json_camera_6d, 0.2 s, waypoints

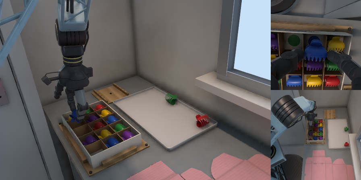R -209 72 837, -5 89 45, -55 -40 73, 43, tips 0 -35 176, 30 120 161, 0 32 178, -30 118 163. Base. Camera 527, -8 -89 -46
{"arm": {"position": [-0.209, 0.072, 0.837], "rotation": [-0.831, 0.209, -0.516, -0.554, -0.397, 0.732], "gripper": 0.043, "thumb": [0.000, -0.035, 0.176], "index": [0.030, 0.120, 0.161], "middle": [0.000, 0.032, 0.178], "ring": [-0.030, 0.118, 0.163]}, "base": [0.000, 0.000, 0.000]}

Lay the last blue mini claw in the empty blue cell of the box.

{"arm": {"position": [-0.208, 0.074, 0.837], "rotation": [-0.826, 0.205, -0.525, -0.561, -0.390, 0.730], "gripper": 0.041, "thumb": [0.000, -0.034, 0.176], "index": [0.030, 0.120, 0.160], "middle": [0.000, 0.030, 0.177], "ring": [-0.030, 0.123, 0.159]}, "base": [0.000, 0.000, 0.000]}
